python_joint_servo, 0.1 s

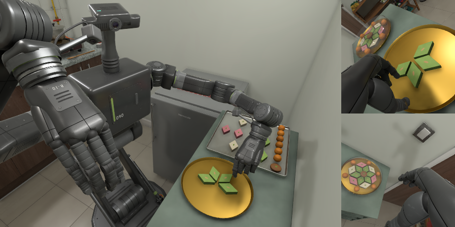R joints 121 55 -59 94 -94 113 -144, 424 -321 398, 0 0 -100, 100 0 0, 96, tips 15 -12 123, 21 106 124, 4 106 125, -13 107 122, -28 104 102. L joints 79 34 -64 75 103 -80 -51, 539 131 62, -1 0 -100, -3 100 0, 28, tips 15 -17 125, 15 -77 126, 6 -44 74, -9 -40 66, -21 -39 59. Torso joints 277. Base. Camera 669 -420 655, -53 63 -57, 76 66 2
right.servo_j([2.108, 0.965, -1.038, 1.634, -1.647, 1.974, -2.515])
right.gripper.move(0.096)
right.move_thumb(0.015, -0.012, 0.123)
right.move_index(0.021, 0.106, 0.124)
right.move_middle(0.004, 0.106, 0.125)
right.move_ring(-0.013, 0.107, 0.122)
right.move_little(-0.028, 0.104, 0.102)
left.servo_j([1.373, 0.601, -1.121, 1.307, 1.790, -1.401, -0.896])
left.gripper.move(0.028)
left.move_thumb(0.015, -0.017, 0.125)
left.move_index(0.015, -0.077, 0.126)
left.move_middle(0.006, -0.044, 0.074)
left.move_ring(-0.009, -0.040, 0.066)
left.move_little(-0.021, -0.039, 0.059)
torso.move(0.277)
base.move(0.000, 0.000, 0.000)

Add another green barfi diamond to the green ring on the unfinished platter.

right.servo_j([2.109, 0.964, -1.038, 1.632, -1.648, 1.975, -2.515])
left.servo_j([1.361, 0.720, -1.123, 1.387, 1.770, -1.330, -0.774])
left.move_index(0.014, -0.077, 0.126)
left.move_ring(-0.010, -0.040, 0.065)
left.move_little(-0.021, -0.039, 0.060)
